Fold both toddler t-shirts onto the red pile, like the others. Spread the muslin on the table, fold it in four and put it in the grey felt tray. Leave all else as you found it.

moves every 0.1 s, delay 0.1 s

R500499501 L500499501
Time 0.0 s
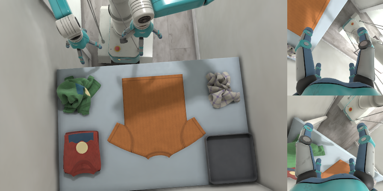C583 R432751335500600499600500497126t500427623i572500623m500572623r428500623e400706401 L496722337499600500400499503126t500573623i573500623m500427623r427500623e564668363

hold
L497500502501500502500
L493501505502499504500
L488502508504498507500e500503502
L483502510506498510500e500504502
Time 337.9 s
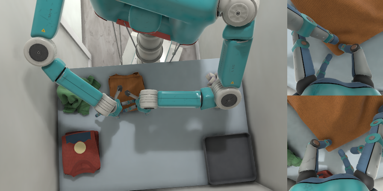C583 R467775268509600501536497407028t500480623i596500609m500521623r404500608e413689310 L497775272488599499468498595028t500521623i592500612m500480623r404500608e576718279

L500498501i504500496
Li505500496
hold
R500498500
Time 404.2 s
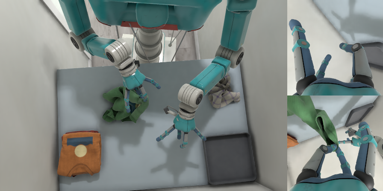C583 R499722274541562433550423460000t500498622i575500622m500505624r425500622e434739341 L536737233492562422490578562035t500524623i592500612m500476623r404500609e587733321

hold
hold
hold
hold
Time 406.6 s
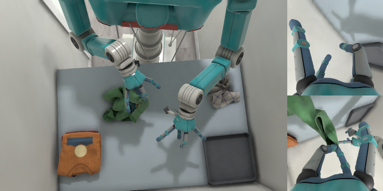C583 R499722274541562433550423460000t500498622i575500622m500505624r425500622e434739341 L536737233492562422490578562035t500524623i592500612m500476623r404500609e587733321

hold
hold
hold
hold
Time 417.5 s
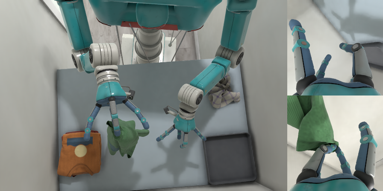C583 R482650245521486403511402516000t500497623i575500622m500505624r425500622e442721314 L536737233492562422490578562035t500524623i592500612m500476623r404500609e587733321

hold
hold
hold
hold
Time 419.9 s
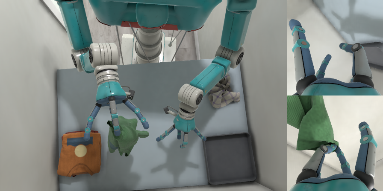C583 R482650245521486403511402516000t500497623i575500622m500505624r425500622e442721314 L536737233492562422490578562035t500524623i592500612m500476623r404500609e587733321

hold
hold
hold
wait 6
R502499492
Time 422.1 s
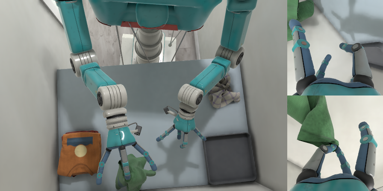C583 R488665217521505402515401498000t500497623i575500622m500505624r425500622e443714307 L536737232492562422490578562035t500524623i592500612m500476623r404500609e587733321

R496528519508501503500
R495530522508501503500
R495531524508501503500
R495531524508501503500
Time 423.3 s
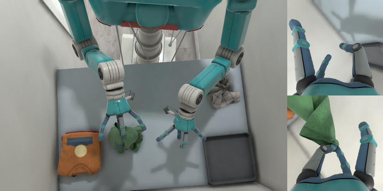C583 R481702243516537408524409467000t500497623i575500622m500505624r425500622e438733329 L536737233492562422490578562035t500524623i592500612m500476623r404500609e587733321

R493525523506500502500e489510520
R492525523507500502500
R492524523507500502500
R493524523506501501500
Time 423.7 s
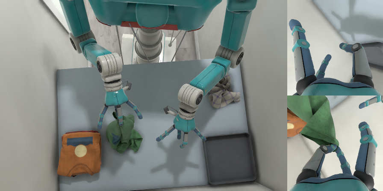C583 R477715254514547413527414458000t500497623i575500622m500505624r425500622e433739341 L536737233492562422490578562035t500524623i592500612m500476623r404500609e587733321

R493524524506501501500
R492524524507500502500
R491524523507500502500
R492524523507500502500
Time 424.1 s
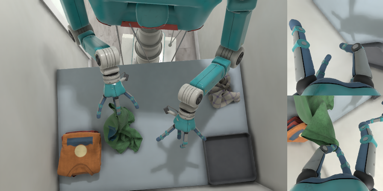C583 R474725263513555417528418450000t500498622i575500622m500506624r425500622e431741349 L536737233492562422490578562035t500524623i592500612m500476623r404500609e587733321

R492523523507501502500
R491523523507501501500t500531470
R491524523507500501500
R490524523507500502500
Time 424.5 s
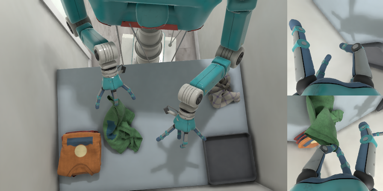C583 R470738274511564424530425441000t500498622i575500622m500506624r425500622e426744362 L536737233492562422490578562035t500524623i592500612m500476623r404500609e587733321

R490523523508500502500
R490523524508500501500
R490523524507500501500
R490523524507501502500
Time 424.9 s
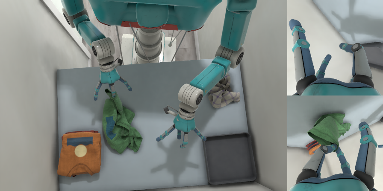C583 R466747283509571431531432434000t500498622i575500622m500506624r425500622e423744370 L536737233492562422490578562035t500524623i592500612m500476623r404500609e587733321

R490523523507501502500
R490521521507500501500
R491518519506500501500
R493513515505500501500
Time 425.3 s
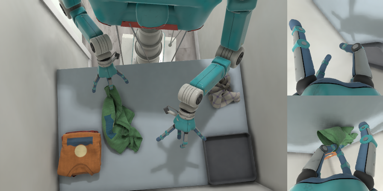C583 R461758293507579439532440427000t500498622i575500622m500506624r425500622e418742382 L536737233492562422490578562035t500524623i592500612m500476623r404500609e587733321

R496509510504500501500
R498504505
hold
hold
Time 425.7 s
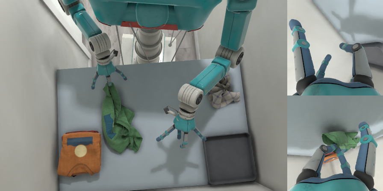C583 R460761296507581442533443425000t500498622i575500622m500506624r425500622e417742384 L536737233492562422490578562035t500524623i592500612m500476623r404500609e587733321

hold
hold
hold
hold
R500499500
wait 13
Rt500531471m500457450
Rt500522481i505500498m500466466r494500497
Rt500501495i514500492m500489489r488500494
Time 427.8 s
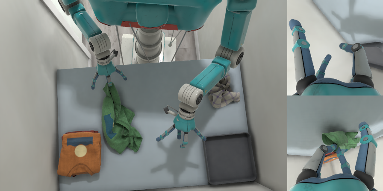C583 R460761296507581441533443425000t500498622i575500622m500506624r425500622e417742384 L536737233492562422490578562035t500524623i592500612m500476623r404500609e587733321

Rt500486500i516500490m500510498r484500491
Rt500483501i514500491m500514499r486500491
Rt500482502i511500492m500515500r490500493
Rt500492501i506500495m500510501
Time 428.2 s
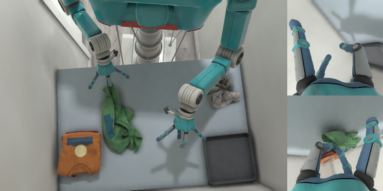C583 R460761296507581442533443425015t500485622i592500612m500514622r408500613e417742384 L536737233492562422490578562035t500524623i592500612m500476623r404500609e587733321

Rt500499500i503500497m500503501r497500497
Rr497500498
Ri501500499
hold
hold
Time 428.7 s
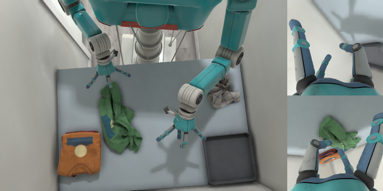C583 R460761296507581442533443425025t500481623i596500608m500519623r405500610e418742384 L536737233492562422490578562035t500524623i592500612m500476623r404500609e587733321

Rr499500499
R500496501
R501490501
R502484501501499501500
R503482501502498502500
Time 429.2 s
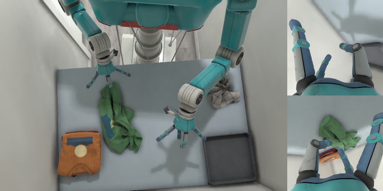C583 R460759296506581442533443425025t500481623i596500608m500519623r405500610e418742382 L536737233492562422490578562035t500524623i592500612m500476623r404500609e587733321

R504486499503497502500
R506492496505498501500
R509497491506498501500
R512499486506498501500
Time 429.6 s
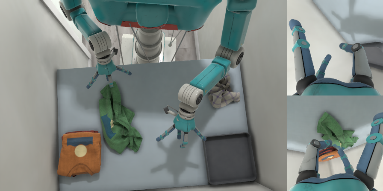C583 R462754295507584447537448423025t500481623i596500608m500519623r405500610e422744374 L536737233492562422490578562035t500524623i592500612m500476623r404500609e587733321

R514499480506499501500
R516500476507499501500
R518501471507498501500
R520501466506498501500
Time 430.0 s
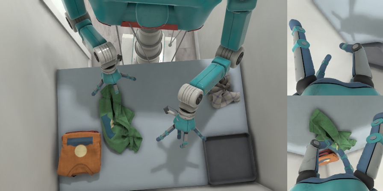C583 R469755286506589456540457419025t500481623i596500608m500519623r405500610e430744358 L536737233492562422490578562035t500524623i592500612m500476623r404500609e587733321

R521501463506498501500
R521502464506499501500
R518502469504499501500
R513501476503499500500
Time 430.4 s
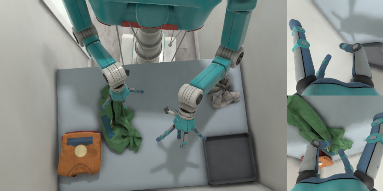C583 R478756270506593464542465416025t500481623i596500608m500519623r405500610e438739341 L536737233492562422490578562035t500524623i592500612m500476623r404500609e587733321

R508500485
R504499494500500500500
hold
hold
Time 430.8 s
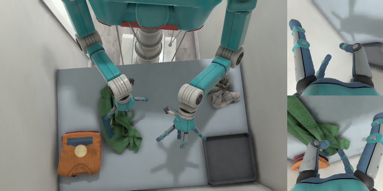C583 R481757265506594466543467416025t500481623i596500608m500519623r405500610e440737337 L536737233492562422490578562035t500524623i592500612m500476623r404500609e587733321

hold
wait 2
R499499502
hold
R500499501
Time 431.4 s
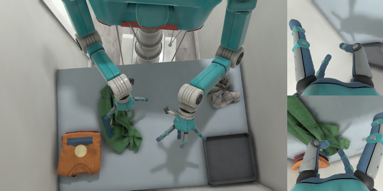C583 R480757265506594466543467416025t500481623i596500608m500519623r405500610e440737338 L536737233492562422490578562035t500524623i592500612m500476623r404500609e587733321

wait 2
Re489497493
R500498500e474493484
Re466488477
Re465484475
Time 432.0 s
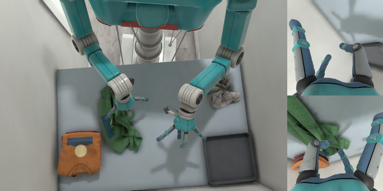C583 R481756265506594466543467416025t500481623i596500608m500519623r405500610e431735332 L536737233492562422490578562035t500524623i592500612m500476623r404500609e587733321

Re466480474
Re469477474
Re472474474
Re474470473
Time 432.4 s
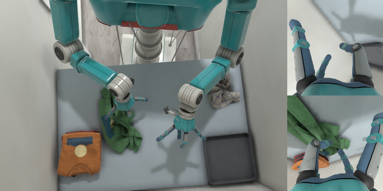C583 R481757265505594466543467416025t500481623i596500608m500519623r405500610e418725321 L536737233492562422490578562035t500524623i592500612m500476623r404500609e587733321

R499498500e478468474
Re486477483
hold
hold
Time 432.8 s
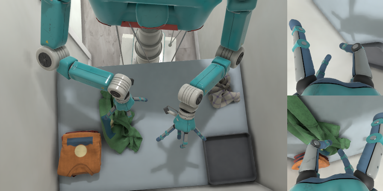C583 R480757265506594466543467416025t500481623i596500608m500519623r405500610e411715313 L536737232492562422490578562035t500524623i592500612m500476623r404500609e587733321

hold
hold
R501499501500503499500
R501499501500506499500
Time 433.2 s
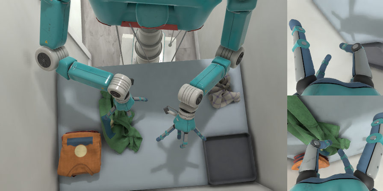C583 R481757265506594466542467415025t500481623i596500608m500519623r405500610e412716313 L536737233492562422490578562035t500524623i592500612m500476623r404500609e587733321

R501499501500509498500
R501499501501512497500
R502499501501514496500
R502499500501516496500
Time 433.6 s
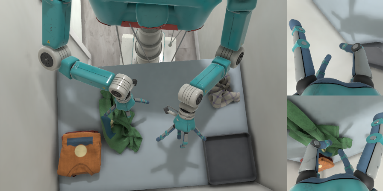C583 R481757265504594466525466409025t500481623i596500608m500519623r405500610e414718315 L536737233492562422490578562035t500524623i592500612m500476623r404500609e587733321

R502499500501517496500
R502499500501517496500
R502499501501516496500
R502499501501516496500
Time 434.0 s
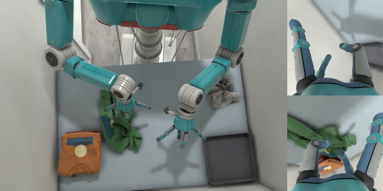C583 R482757265502594467500467405025t500481623i596500608m500519623r405500610e418721316 L536737233492562422490578562035t500524623i592500612m500476623r404500609e587733321

R502500500501517496500
R502500500500517496500
R501500500500516496500
R502500500501516496500
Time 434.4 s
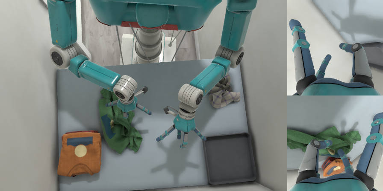C583 R482757265500595468474469408025t500481623i596500608m500519623r405500610e422724319 L536737233492562422490578562035t500524623i592500612m500476623r404500609e587733321

R502500500501517496500e508504502
R502500500501517496500
R501500499501517496500
R501500499501516496500
